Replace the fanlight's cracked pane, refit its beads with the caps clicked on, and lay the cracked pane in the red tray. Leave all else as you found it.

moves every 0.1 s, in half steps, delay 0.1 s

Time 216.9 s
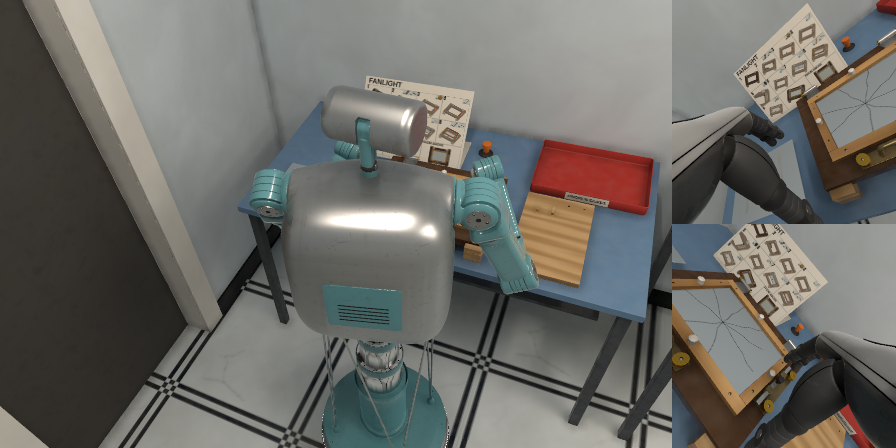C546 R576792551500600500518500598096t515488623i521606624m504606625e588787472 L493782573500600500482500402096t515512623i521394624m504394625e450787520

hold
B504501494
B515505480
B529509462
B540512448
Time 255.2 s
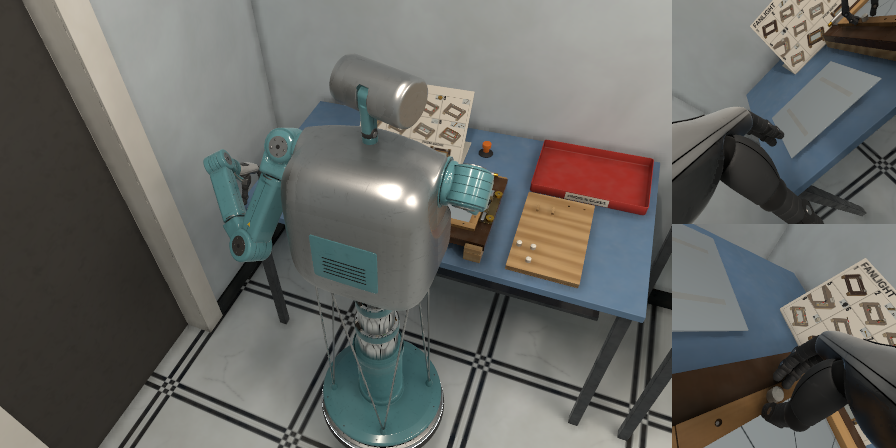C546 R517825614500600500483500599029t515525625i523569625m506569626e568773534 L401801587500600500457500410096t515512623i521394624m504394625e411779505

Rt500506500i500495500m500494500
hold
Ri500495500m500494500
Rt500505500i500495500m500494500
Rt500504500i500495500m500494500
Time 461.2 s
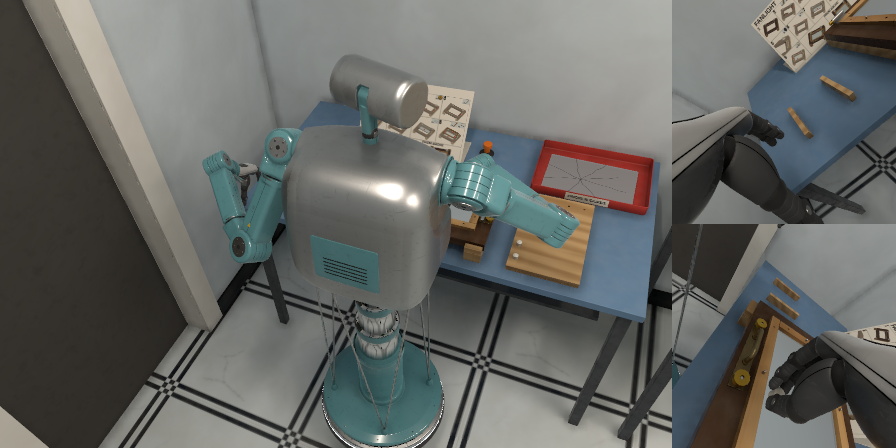C546 R552812567500600500423500564008t515534624i523555625m507560626e613765492 L400801586500600500458500409096t515512623i521394624m504394625e411779504

R444520532502464500500t500511497m500492497
R464540520502468500500
R483548508500480502500
R496544504
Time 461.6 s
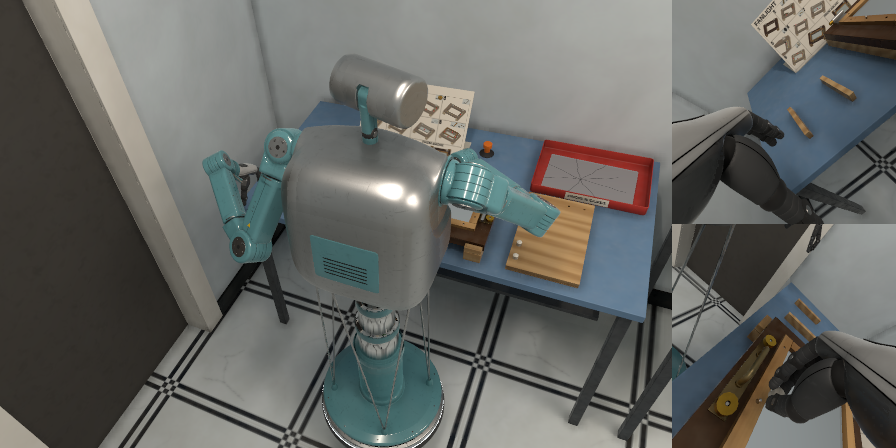C546 R542817573500600500410500543008t515534625i523555625m507560626e606769506 L400801586500600500458500409096t515512623i521394624m504394625e411779504

R500528500
hold
hold
hold
R500502498
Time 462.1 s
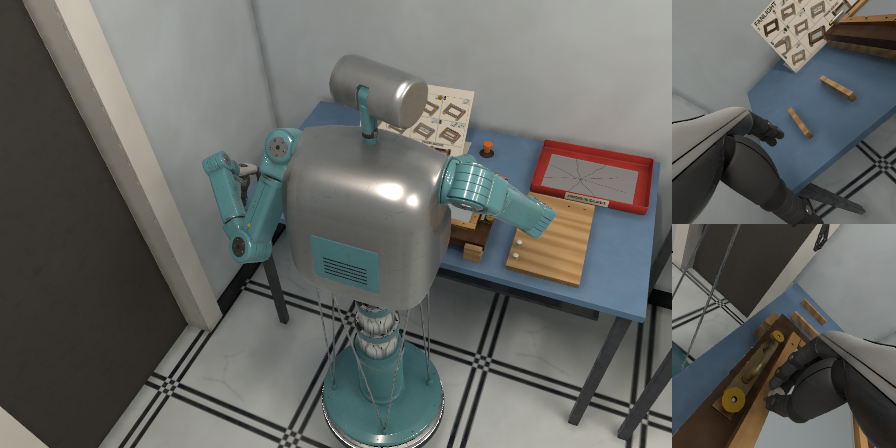C546 R541822573500600500409500542008t515534625i523555625m507560626e604771506 L400801585500600500458500409096t515512623i521394624m504394625e411779504

R500506496500500498500
R500510496
R500512498
R500512500
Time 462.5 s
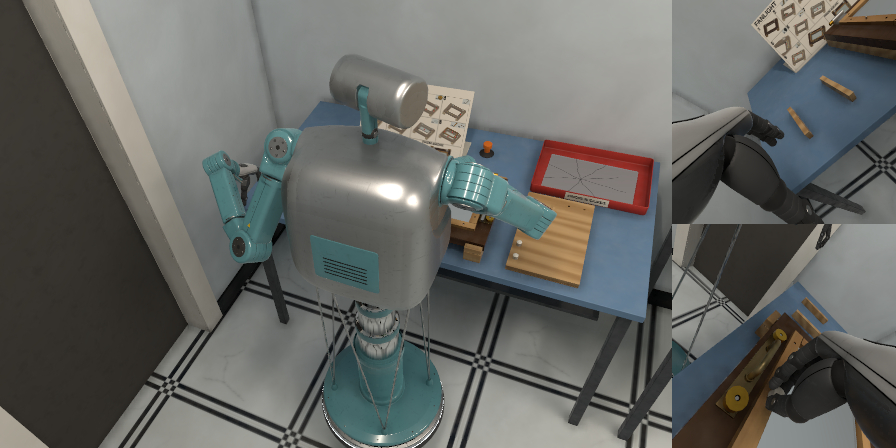C546 R542823572501600500409501542008t515534625i523555625m507560626e604771506 L400801585500600500458500409096t515512623i521394624m504394625e411779504

R500510500
hold
hold
hold
R500502500t500517494i499494497m499488494
